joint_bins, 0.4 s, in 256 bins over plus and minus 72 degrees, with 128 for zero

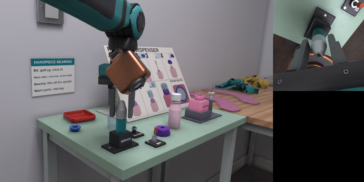R joints -3 4 96 0 79 162, 702 37 93, 0 0 -100, 36 -93 0, 35. Camera 176 -261 267, 88 43 -19, 45 -89 5

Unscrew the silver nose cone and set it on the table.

128 128 128 128 128 112 1
